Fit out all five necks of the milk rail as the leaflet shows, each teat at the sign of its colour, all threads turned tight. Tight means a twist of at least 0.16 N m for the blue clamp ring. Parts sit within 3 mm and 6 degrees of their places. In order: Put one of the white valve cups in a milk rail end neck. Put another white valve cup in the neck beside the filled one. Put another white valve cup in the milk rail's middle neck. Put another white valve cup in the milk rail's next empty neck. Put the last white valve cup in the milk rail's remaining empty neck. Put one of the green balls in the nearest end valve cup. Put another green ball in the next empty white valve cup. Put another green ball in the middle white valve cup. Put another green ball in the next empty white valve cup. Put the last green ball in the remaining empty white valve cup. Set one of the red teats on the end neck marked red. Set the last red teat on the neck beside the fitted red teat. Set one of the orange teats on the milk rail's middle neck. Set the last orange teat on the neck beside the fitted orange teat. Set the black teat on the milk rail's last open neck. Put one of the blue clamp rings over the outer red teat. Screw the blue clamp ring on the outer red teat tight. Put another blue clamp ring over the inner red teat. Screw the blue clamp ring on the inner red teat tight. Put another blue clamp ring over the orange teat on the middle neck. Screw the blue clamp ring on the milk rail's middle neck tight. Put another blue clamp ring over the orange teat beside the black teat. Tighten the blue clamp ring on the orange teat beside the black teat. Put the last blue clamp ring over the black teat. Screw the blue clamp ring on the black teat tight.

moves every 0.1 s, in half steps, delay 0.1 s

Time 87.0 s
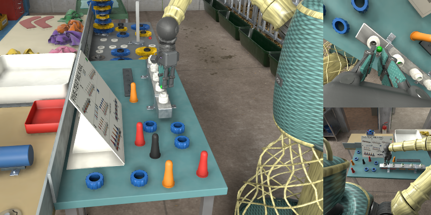C530 R509644554500600501456500590015e557525644

R505516487
R502512496
R502508500500500500500
hold
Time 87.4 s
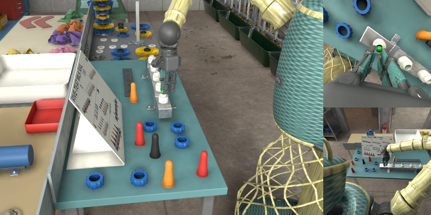C530 R510647552500600500458500591015e555525643

hold
hold
R500500498500500500519
hold
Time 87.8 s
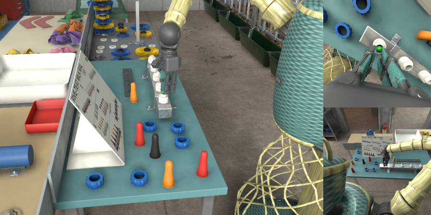C530 R510648552500600500458500591021e555525643

hold
hold
R502492496500500500516
R503480488e502494498
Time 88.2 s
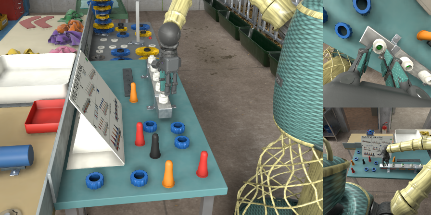C530 R510647551500600500458500591046e555525642

R510474461500502500500e492486477
R521480424500506500500e474476440
R528490393502508500500e458474412
R533496376500510500500e452474394
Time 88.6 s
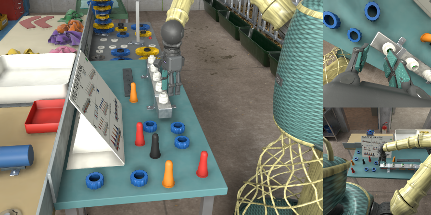C530 R514643536500600500462500592050e550520630

R535498374500510500500e455474388
R535496376500512500500e461478383
R535498374498512500500e467482383
R536498372498512500500e473484380
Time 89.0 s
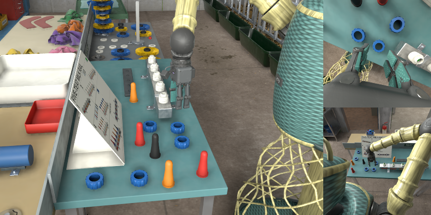C530 R522643505500600501471499596050e541515604

R534498372498512500500e479488379
R535498374498512498500e483492381
R535498376498512500500e489496383
R535498374498512500500e493500382
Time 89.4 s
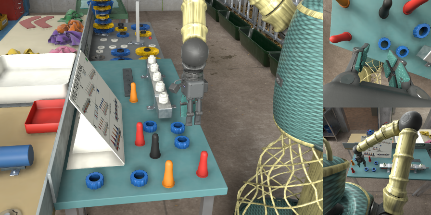C530 R529642481500600501479499598050e537513576

R533498380498512500500e498504390
R528500395498510500500e501508403
R521506420498506500500e503510425
R511514449498504500500e499512450
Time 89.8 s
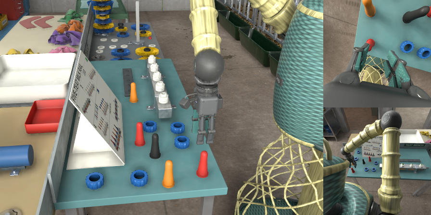C530 R536643458500600501486499599050e537514554

R506514473
R501510492
R500504498
hold
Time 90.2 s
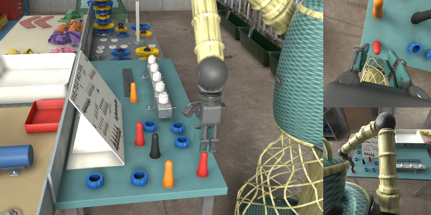C530 R536645454500600500487500599050e537516550

hold
R500500500
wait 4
R500500502
hold
hold
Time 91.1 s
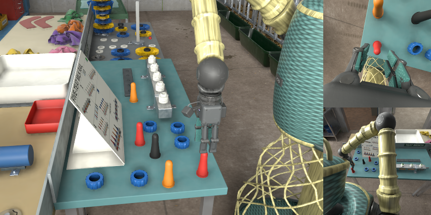C530 R536645455500600500487500599050e537515551

hold
R500518500
R500536500
R500548500e488522481
R500550500e486526481
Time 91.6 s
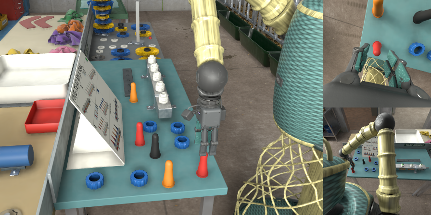C530 R536651455500600500487500599050e535518548

R500538502
R500522502500500500464
R500508500
hold
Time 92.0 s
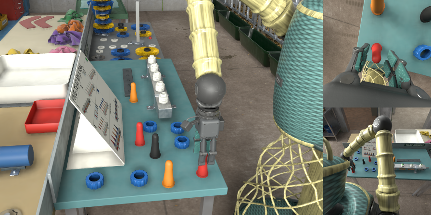C530 R536658455500600500487500599044e534521545

hold
R500500500
hold
R500500500500500500494
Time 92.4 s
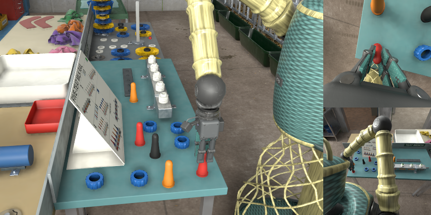C530 R536658455500600500487500599018e534521545

hold
hold
hold
hold
R499486506
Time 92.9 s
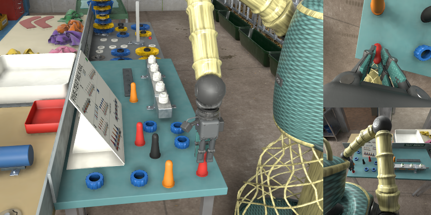C530 R536658455500600500487500599017e534521545

R494470519
R479460550504500502507e505476554
R465460582508500501500e503476578
R455462601510500501500e508474588
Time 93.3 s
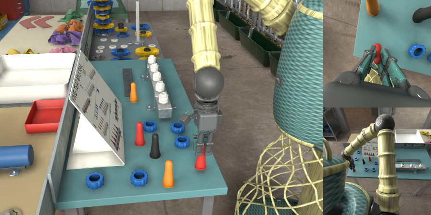C530 R533651462499600502487498599016e535516556

R454464609512500501500e514472585
R454466611514500501500e515474579
R452466611516500503500e519476573
R452468613518500502500e523476570
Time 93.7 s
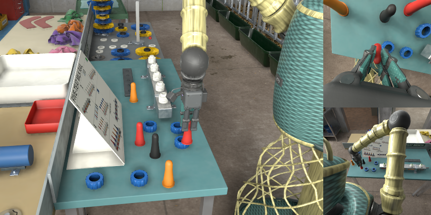C530 R521643489498599512487488598016e539511575

R452468613518500502500e524478566
R452466613516500503500e526478566
R452466611516500503500e528480562
R452468611516500503500e529482558
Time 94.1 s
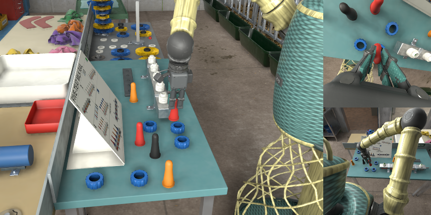C530 R512636511497598521487478597016e544506591

R454470609516502503500e527486554
R459476598514500501500e522490546
R465484582512500501500e517494535
R475496557508500501500e510498521
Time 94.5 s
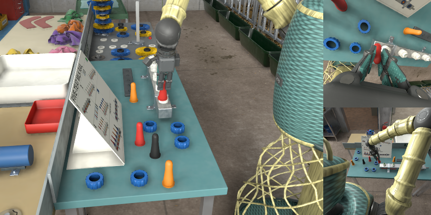C530 R503631534496595531487469594016e550504603

R483504534506500501500e503502510
R491504515
R497502506
hold
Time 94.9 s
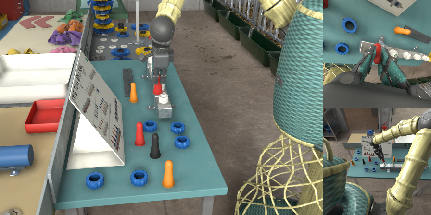C530 R500631541496594534488466593016e550505604

hold
hold
hold
hold
R518502502
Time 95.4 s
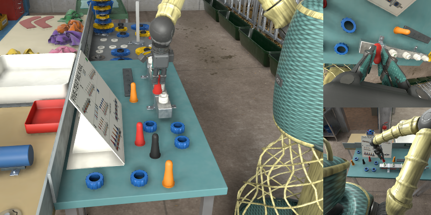C530 R500631541496594534488465593016e550505604

R535504507
R533504507
R522504504
R510508501
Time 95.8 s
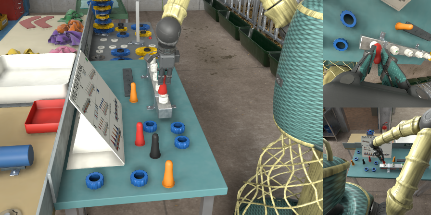C530 R506632542495594534488465593016e552503605

R502510500500500500510e492508505
R500506500500500500505e493508507
R500502502e498502504
R499500506
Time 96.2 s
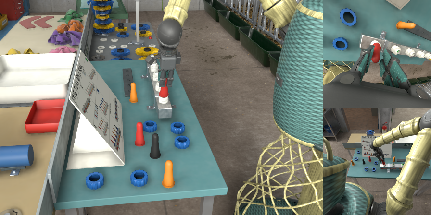C530 R506634543495594534488466593021e551504606

R499498512
R497498514
R499500514
R499502510
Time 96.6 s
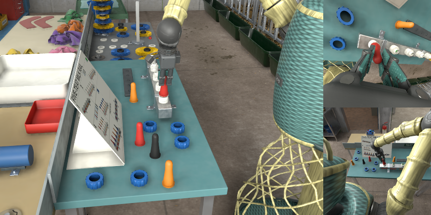C530 R506634545495594534488466593022e552504608

hold
R500500504494500499500
R501500506488500499500
R499502508480500498500
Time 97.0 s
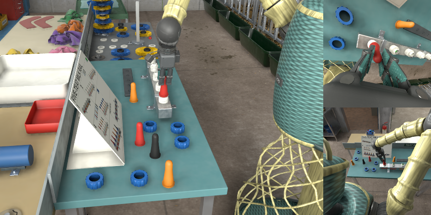C530 R506634547496595530488470595022e553505612

R499502510474500496500e514534587
R499504512469500495500
R499506514470500497500
R499506512476500498500
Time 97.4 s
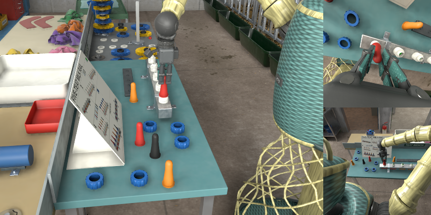C530 R505635549499600508487492599021e557513632

R499506506484500497500
R498504502490500499500
hold
hold
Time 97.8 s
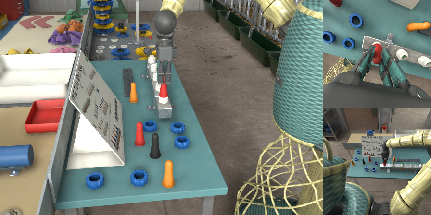C530 R505636550500600500487500599021e559517639

hold
R500498498502500500528
R500496498
R500484498
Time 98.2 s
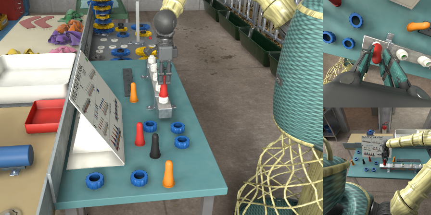C530 R505635550500600500487500599046e559516638

R500468498e513496509
R497444488e517488506
R492432475
R479448448500500498500
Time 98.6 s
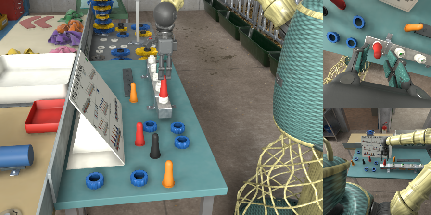C530 R504624548499600500487500599049e562513638

R469478421e460490435
R459510403e438502415
R456534398e431510404
R461546399e431518402
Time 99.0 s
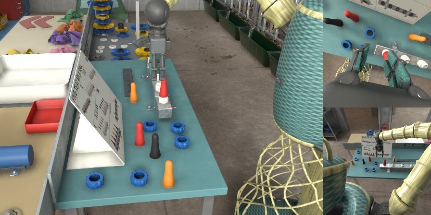C530 R496625528501600501487499599049e550513620

R463552399e435526404
R461556401e437534405
R461556407e444538411
R467552421e455536422
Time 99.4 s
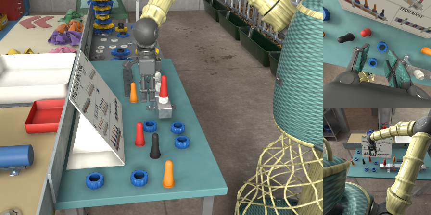C530 R487636507501600501487499599049e536520599

R474546436e466532437
R484534457e476524460
R490524477
R495516492
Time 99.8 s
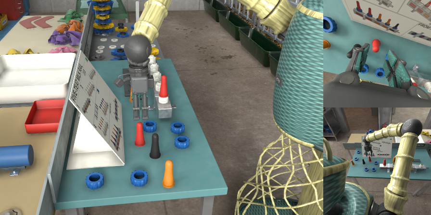C530 R483644496501600501487499599049e530525588

R498506498
R500502498
hold
hold
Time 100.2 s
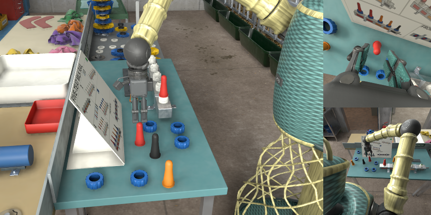C530 R483645496500600500487500599049e529526587

hold
hold
R500516500
R500534500
R500548498e487522491
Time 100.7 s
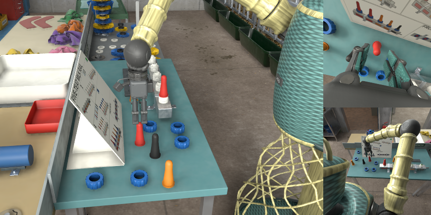C530 R483649496500600500487500599049e528527586

R502548498e485526491
R500536500
R500522500500500500465
R502510500
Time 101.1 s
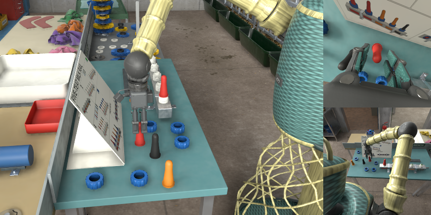C530 R483657496500600500487500599049e526532585

hold
hold
hold
hold
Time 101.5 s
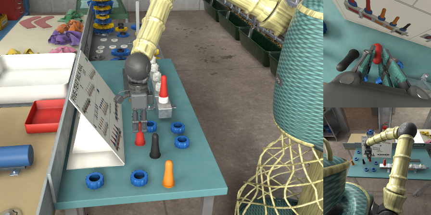C530 R483658496500600500487500599018e526532584

R500482500500500502494
R499460506
R495438531504500500500e521470532
R488426561508500499500e529464548
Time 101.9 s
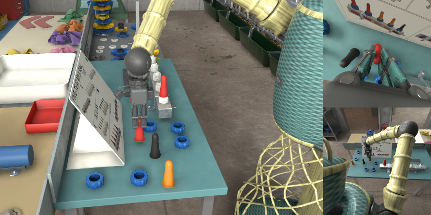C530 R482650499500600502487498599017e529527588

R480436590512500501500e533462555
R478452610516500503500e533466555
R485466620518500502500e535468557
R493472623518500502507e539468555
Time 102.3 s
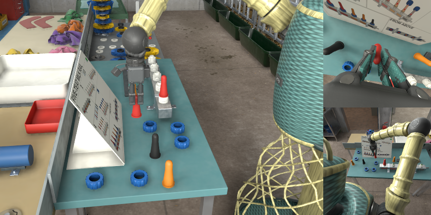C530 R478638522498599512487488598016e537519601

R511472623518500502500e545464556
R529472622518500500500e552460558
R547472616518500500500e557458553
R556476609518500502500e561458551
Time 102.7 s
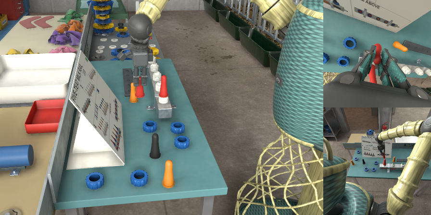C530 R484632548497597524487476596016e548511614

R557482593516500503500e554464543
R551488578514502501500e543474534
R537500555510502499500
R521508534506500499500
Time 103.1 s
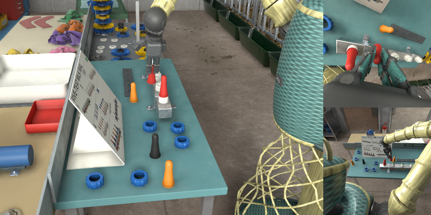C530 R495630565495595532488467594017e558505623

R510508517
R505504506
R502502500502500500500
hold
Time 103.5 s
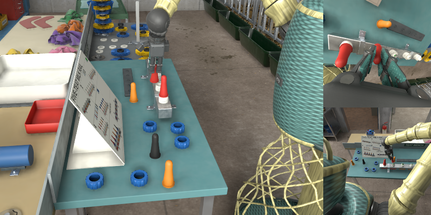C530 R496631568495594534488466593017e559505623

hold
hold
hold
R518500502
R535502505e515496515
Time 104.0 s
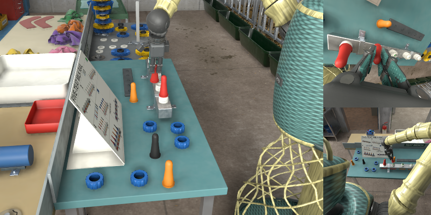C530 R496631568495594534488465593017e560504623

R533502505
R523506506
R510510503500500498500
R502510500500500498510
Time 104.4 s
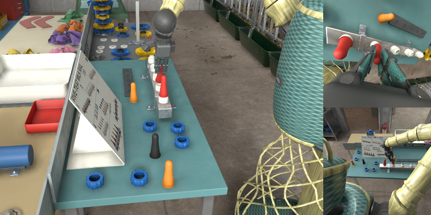C530 R503632569495594534488466593017e561504625

R500506500500500500504
hold
hold
hold
